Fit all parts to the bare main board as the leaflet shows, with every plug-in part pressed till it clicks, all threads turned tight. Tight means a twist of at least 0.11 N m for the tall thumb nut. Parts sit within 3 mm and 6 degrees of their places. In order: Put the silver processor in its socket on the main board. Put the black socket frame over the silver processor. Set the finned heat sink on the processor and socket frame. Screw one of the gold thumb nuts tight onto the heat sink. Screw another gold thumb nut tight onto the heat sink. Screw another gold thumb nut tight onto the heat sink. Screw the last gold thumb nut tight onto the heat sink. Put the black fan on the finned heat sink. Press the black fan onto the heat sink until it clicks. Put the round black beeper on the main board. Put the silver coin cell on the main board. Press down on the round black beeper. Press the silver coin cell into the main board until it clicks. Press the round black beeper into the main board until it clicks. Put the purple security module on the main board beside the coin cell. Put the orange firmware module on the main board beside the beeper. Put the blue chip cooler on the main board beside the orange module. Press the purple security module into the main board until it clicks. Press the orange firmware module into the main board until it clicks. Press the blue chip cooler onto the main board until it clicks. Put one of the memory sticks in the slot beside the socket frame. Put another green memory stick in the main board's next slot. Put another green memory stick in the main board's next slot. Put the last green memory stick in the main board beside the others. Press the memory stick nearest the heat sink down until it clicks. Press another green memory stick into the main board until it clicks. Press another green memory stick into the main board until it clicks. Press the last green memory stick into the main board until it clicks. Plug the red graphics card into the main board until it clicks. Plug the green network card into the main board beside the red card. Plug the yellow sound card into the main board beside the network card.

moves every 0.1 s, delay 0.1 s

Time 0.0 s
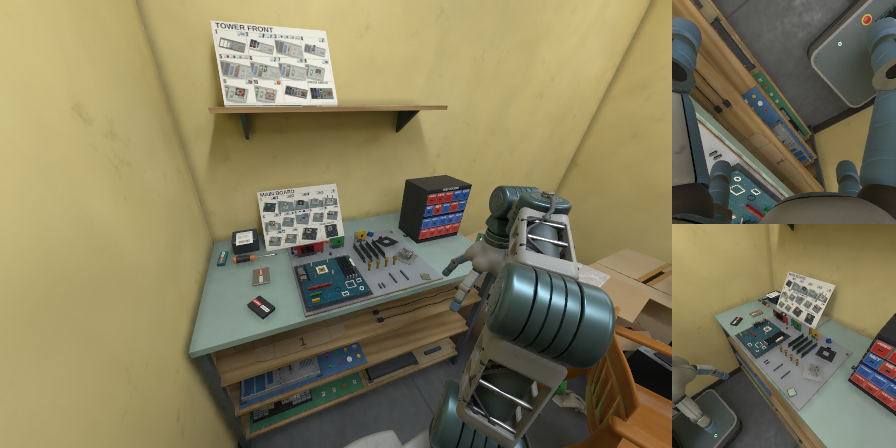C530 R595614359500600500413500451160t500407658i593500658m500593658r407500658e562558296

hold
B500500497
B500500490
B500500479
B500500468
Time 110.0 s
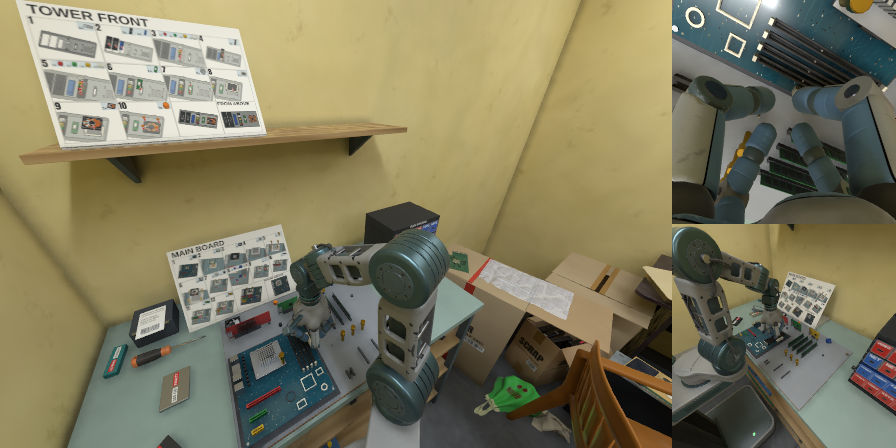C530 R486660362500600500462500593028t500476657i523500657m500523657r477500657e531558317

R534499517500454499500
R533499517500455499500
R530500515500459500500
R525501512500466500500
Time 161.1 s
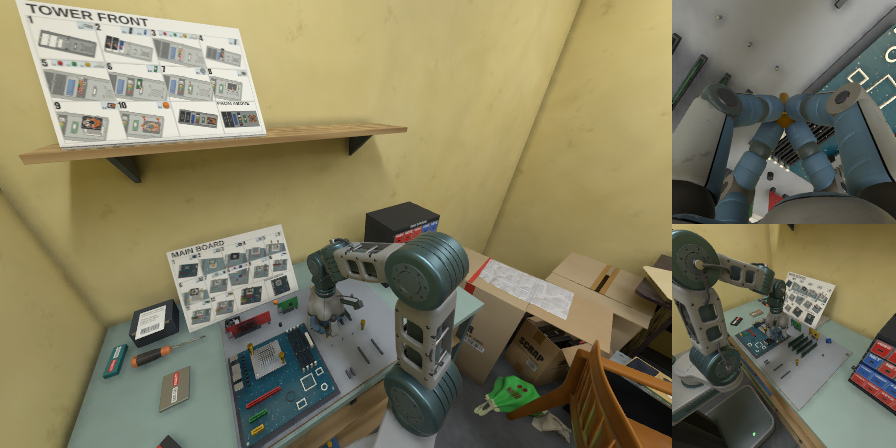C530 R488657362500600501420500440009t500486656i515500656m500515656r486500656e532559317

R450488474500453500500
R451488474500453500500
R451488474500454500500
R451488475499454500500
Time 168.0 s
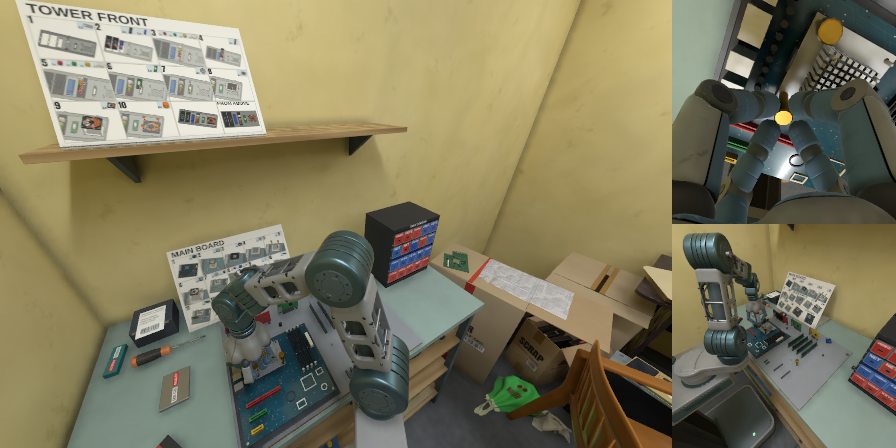C530 R444664339500600500593500538018t500482656i518500656m500519657r482500657e502561321

R500500500500440500500t500499500i501500500m500501500r498500500
R500500500500440500500t500498500i502500500r497500500e502503501
R500499500500440500500m500502500
R501499500500440500500t500498501i502500501m500502501
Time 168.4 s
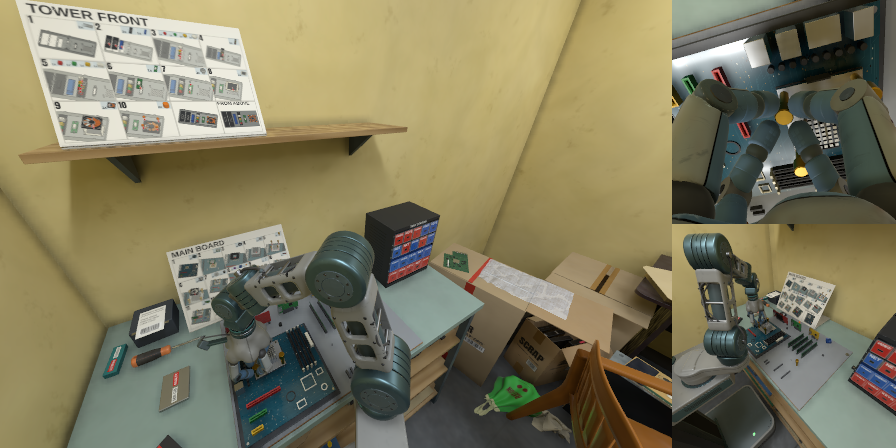C530 R444664339500600500530500595020t500481656i519500656m500520657r480500657e503562321

R499500500500440500500
R499500500500440500500r499500501
R500500500500440500500
R501500500500440500500i501500500
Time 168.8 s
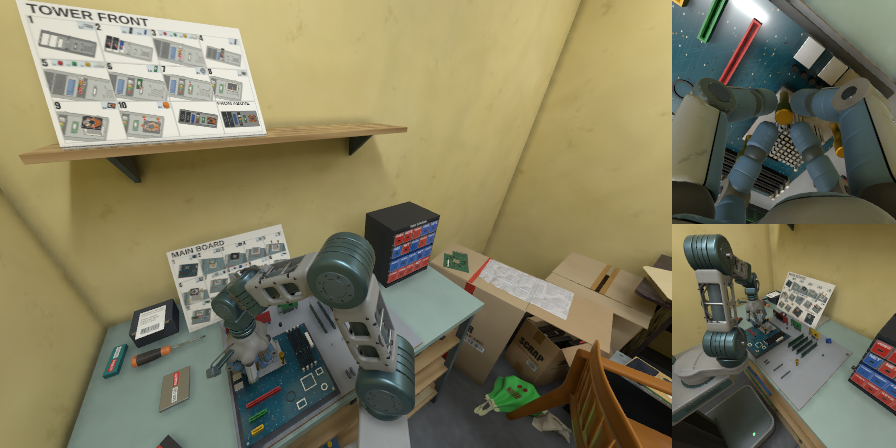C530 R444664339500600500446500584024t500479657i521500657m500521658r479500657e503562321

R500500500500440500500
R500500500500440500500
R500500500500440500500
R500500500500440500500
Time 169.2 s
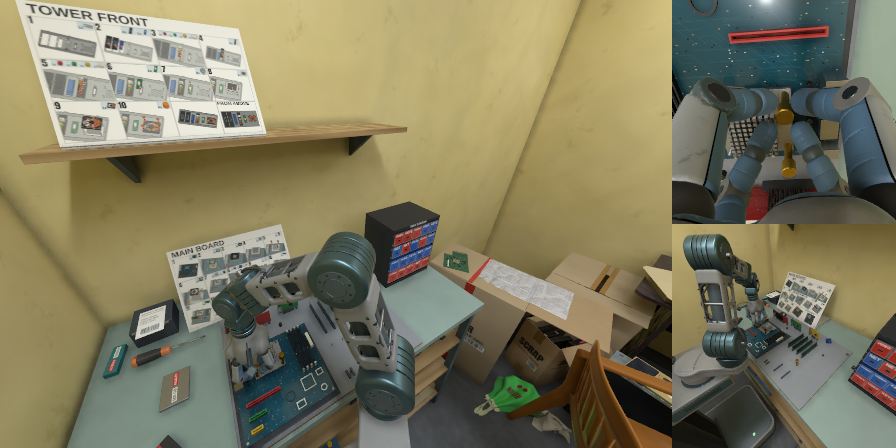C530 R444664339499600500401499511024t500479657i522500657m500522658r478500658e503562321

R500500500500440500500
R500500500501440500500
R500500500501440500500e501504500
R500500499500440500500
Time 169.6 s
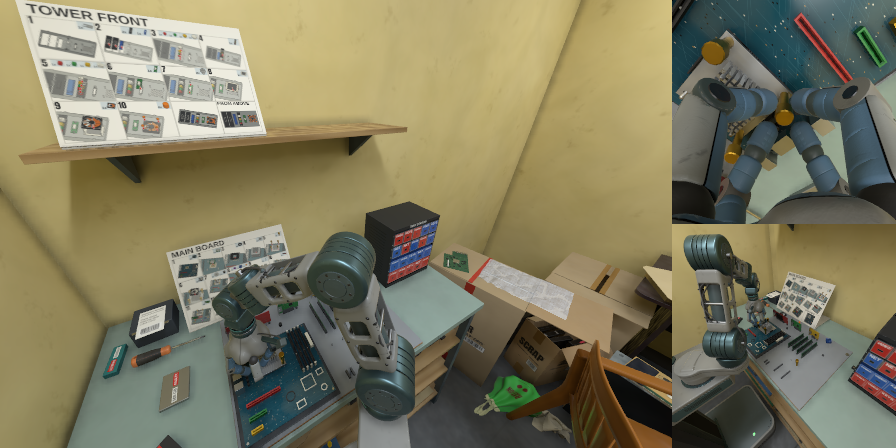C530 R444664339499600500428500431024t500479657i522500657m500522658r478500658e504563321

R501500500500441500500
R499500500500440500500
R499500500500440500500
R500500500500440500500
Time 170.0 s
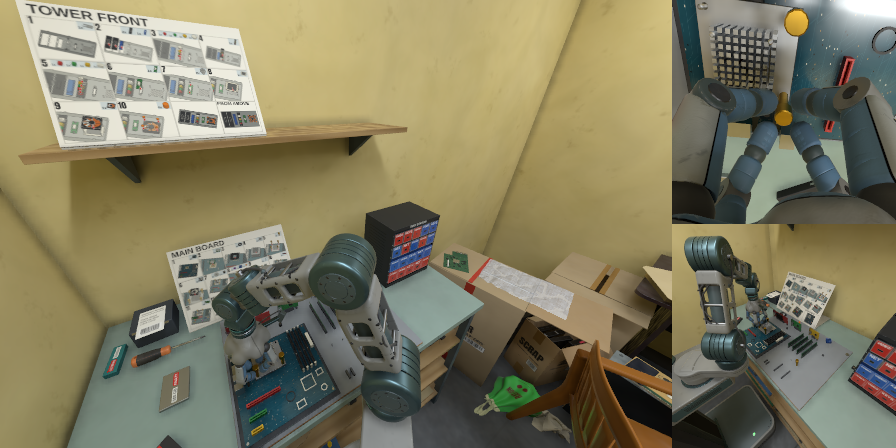C530 R444664339500600500496500400024t500479657i522500657m500522658r478500658e504563321

R501502500500440500500
R500504500500444500500
R500503500500465500500
R500501500500487500500
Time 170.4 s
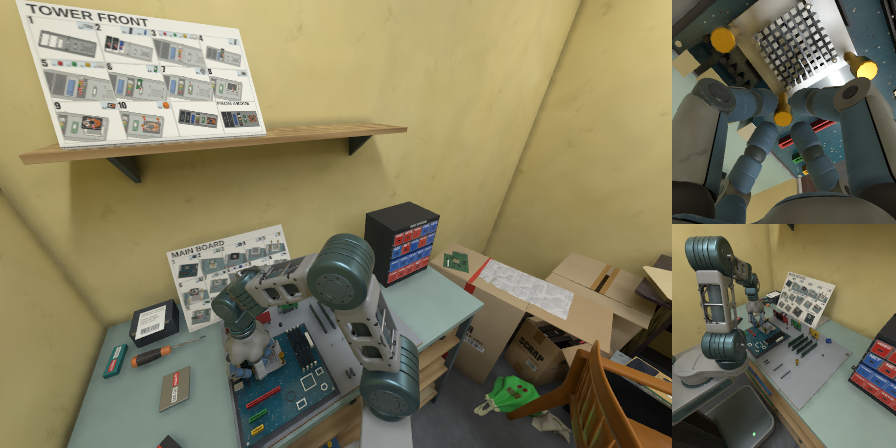C530 R444665339500600499578499437024t500479657i522500657m500522658r478500658e502563321

hold
hold
Rt500505500i495500500m500495500r506500500
Ri490500500
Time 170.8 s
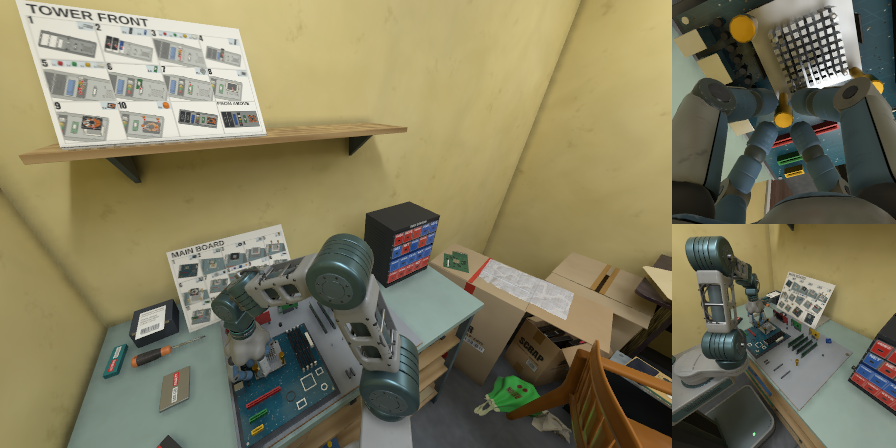C530 R444665339500600500581499441022t500480657i521500657m500521658r479500658e502563321

Rt500505500m500495500r506500500
Rt500503500i496500500m500494500r506500500
Rt500500499i501500500m500494500r501500500
Rt500511494i483500490m500484491r517500490
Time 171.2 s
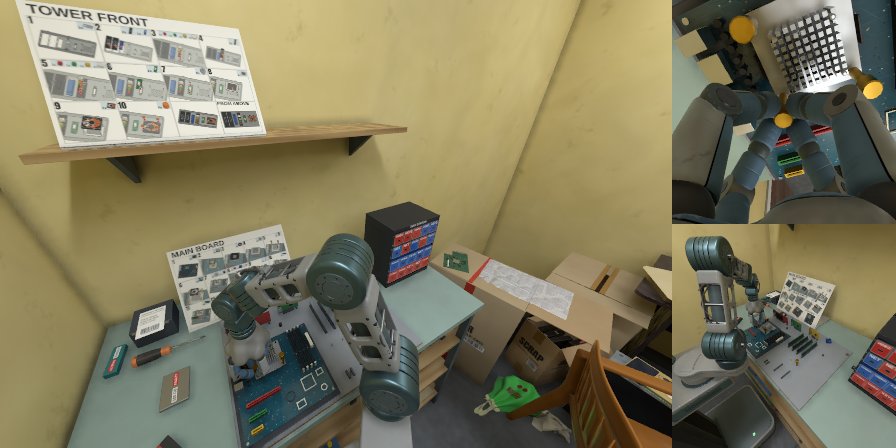C530 R444665339500600500581499441014t500483658i516500658m500516658r484500659e503563321

Rt500519489i470500481m500473482r529500481
Rt500521488i468500479m500471479r531500479
R500499500500504501500
R500499500500524501500m500473481
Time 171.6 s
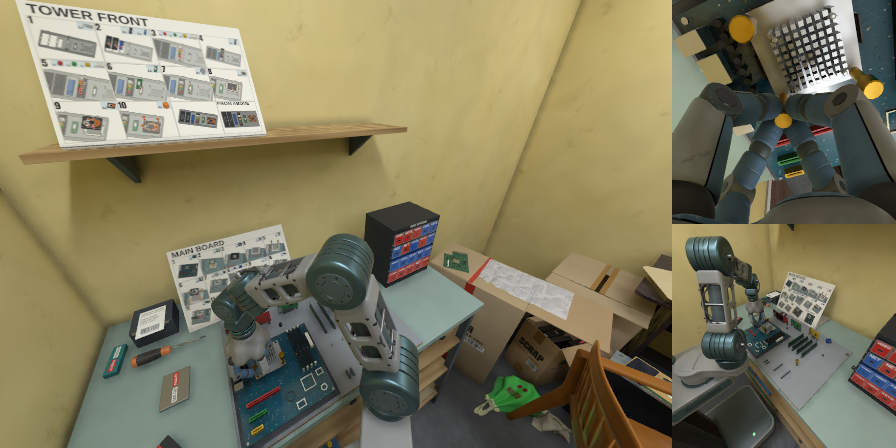C530 R444666339500600500579500439010t500485657i514500657m500514657r485500657e503563321

R500499500500546500500t500519489
R500499500500558499500t500520488i468500478m500471479r531500478
R500499500500560500500t500523486i465500474m500467475r535500474e501502500
R500499500501560500500t500525483i461500470m500464471r538500470
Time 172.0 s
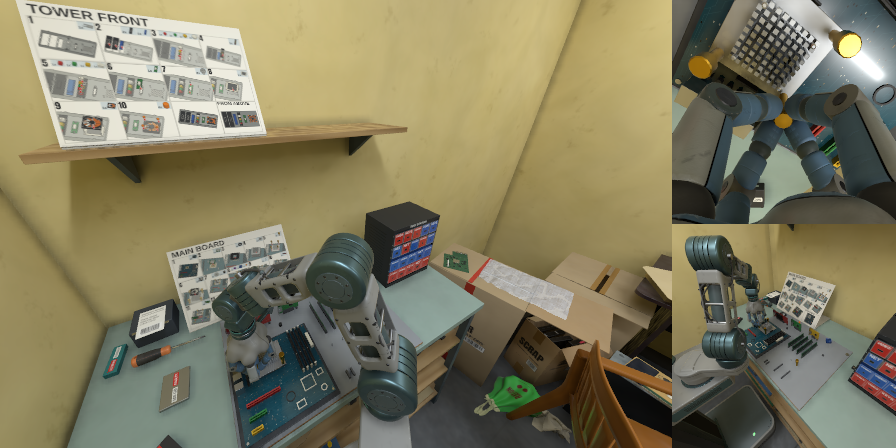C530 R444666339500600500516500401010t500485656i514500657m500514657r486500657e503563321

R501499500500560500500t500526482i460500468m500463469r539500468
R501499501500560500500t500526483
R501499500500560500500m500463470
R501499500500560500500
